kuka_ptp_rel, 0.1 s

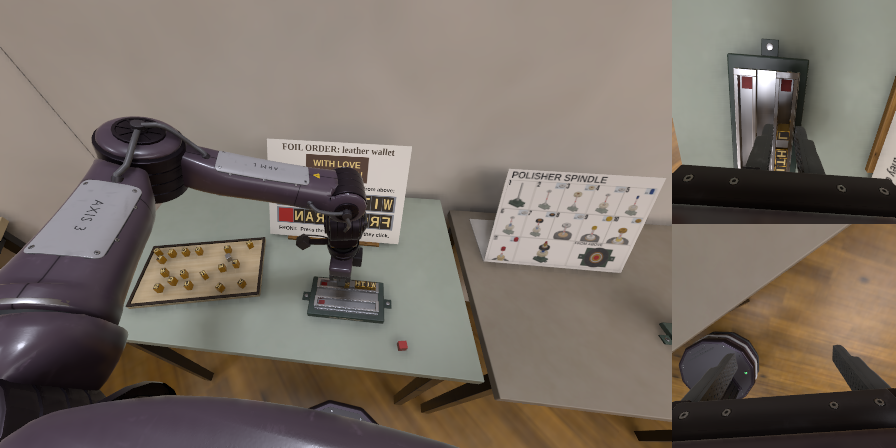R joints 6 15 69 98 1 -114 -48, 223 -641 85, 0 0 -100, -39 -92 -1, 110. L joints 94 22 -110 98 -71 1 80, 450 63 85, 0 0 -100, 100 8 0, 24. Torso joints 800. Base. Head 11 49. Camera 131 12 658, 64 13 -75, 20 -98 0

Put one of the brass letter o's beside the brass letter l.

L: PTP_REL {A1 0.71, A2 3.78, A3 -0.59, A4 1.95, A5 0.06, A6 -0.18, A7 -3.33}
